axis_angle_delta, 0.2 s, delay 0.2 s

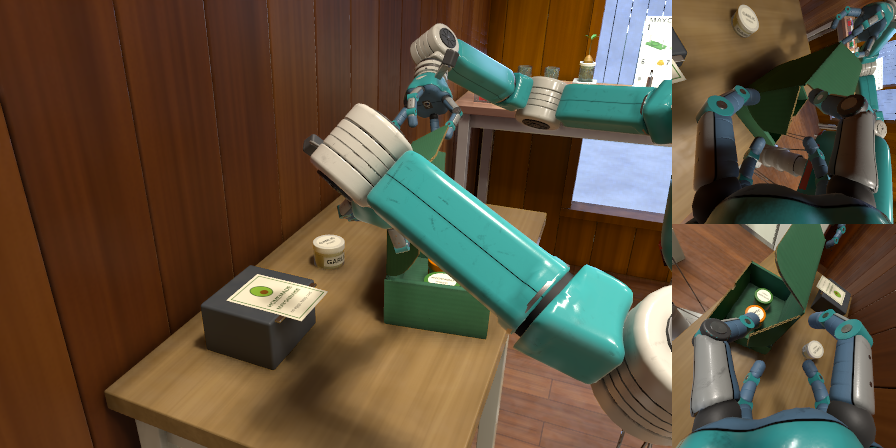R 525 -205 207, 7 82 -57, 92 -28 -28, 71, tips 0 -43 123, 43 0 123, 0 42 123, -42 0 123. L 559 88 205, -12 -81 -57, 26 -58 77, 72, tips 0 43 123, 42 0 123, 0 -43 123, -42 0 123. Base. Camera 537 741 486, 13 -90 -42, -99 -14 -2

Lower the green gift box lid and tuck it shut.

right position: 0.1 1.9 -0.1; rotation: 0.12 0.82 -0.56 1.9; gripper: 7.2; thumb: 0.0 0.0 0.0; index: 0.0 0.0 0.0; middle: 0.0 0.0 0.0; ring: 0.0 0.0 0.0
left position: 0.0 -1.8 0.2; rotation: -0.06 0.76 -0.64 2.3; gripper: 7.2; thumb: 0.0 0.0 0.0; index: 0.0 0.0 -0.1; middle: 0.0 0.0 0.0; ring: -0.1 0.0 0.0
base: 0.0 0.0 0.0
